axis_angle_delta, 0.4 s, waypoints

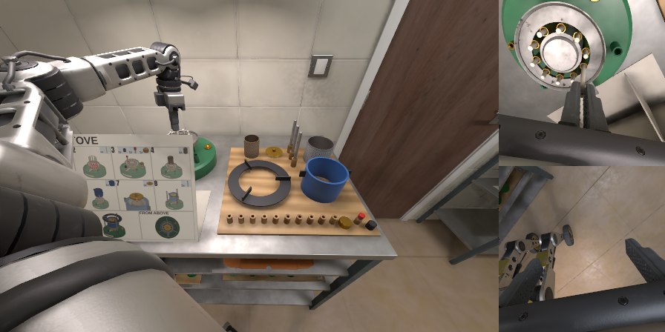R 250 -379 214, 0 0 -100, 0 -100 0, 110. L 415 556 199, -15 7 -99, -35 -94 -1, 6. Base. Head 33 41. Camera 111 46 479, 63 41 -66, 54 -84 0

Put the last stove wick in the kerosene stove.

right position: 0.0 0.0 0.0
left position: 0.0 0.0 -5.1; rotation: -0.80 -0.35 0.48 0.1; gripper: 0.6
base: 0.0 0.0 0.0
